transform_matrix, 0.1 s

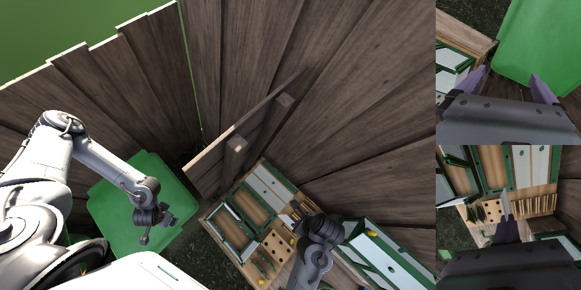R 334 -266 270, 0 -1 -100, 95 -31 1, 3. L 110 230 234, 0 0 -100, 0 100 0, 94. Base. Camera 211 28 1019, 35 19 -92, 48 -88 0
right matrix: 0.306 0.952 0.004 0.334 0.952 -0.306 -0.008 -0.266 -0.007 0.006 -1.000 0.270; gripper: 0.003
left matrix: -1.000 -0.001 -0.001 0.110 -0.001 1.000 0.000 0.230 0.001 0.000 -1.000 0.234; gripper: 0.094
base: 0.000 0.000 0.000

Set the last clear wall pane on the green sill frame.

right matrix: 0.306 0.952 0.002 0.304 0.952 -0.306 -0.004 -0.226 -0.003 0.003 -1.000 0.268; gripper: 0.000
left matrix: -1.000 -0.001 0.000 0.110 -0.001 1.000 0.000 0.230 0.000 0.000 -1.000 0.235
